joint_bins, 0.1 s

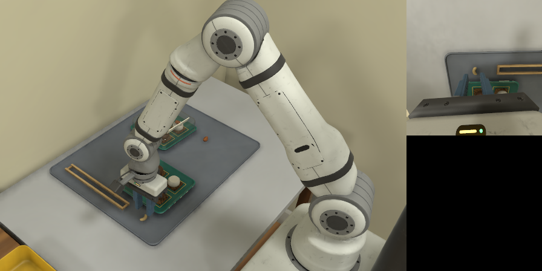R joints -17 36 121 0 24 102, 486 127 851, -1 -1 -100, 100 10 -1, 27. Torso joints 526. Base. Camera -72 684 1774, 44 -62 -65, -78 -63 7

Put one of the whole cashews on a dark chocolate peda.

128 130 128 130 126 128 62 128 128 128 128
